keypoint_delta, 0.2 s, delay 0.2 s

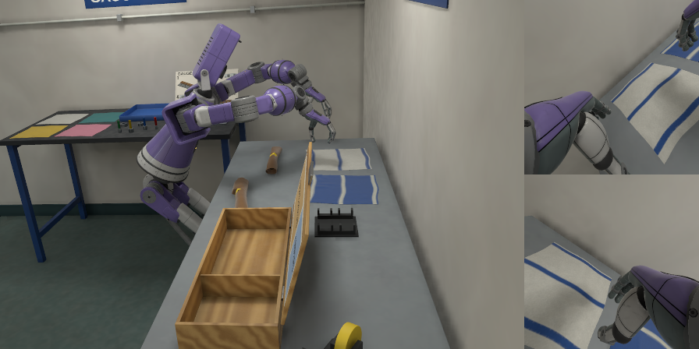R 215 634 1978, 0 100 0, 99 0 -15, 51, tips 15 14 124, 21 80 125, 4 80 125, -12 79 121. L 221 604 2262, -8 100 2, -95 -9 29, 96, tips 15 12 123, 21 -106 124, 4 -107 125, -13 -107 122. Base. Camera 1628, -2 37 93, 100 6 0

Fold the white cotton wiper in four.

R504502500506499499493499501t500506500i500495500m500495500r500496500 L504502497504500497496499501t500490502i500504501m500505500r500505500 B500500500
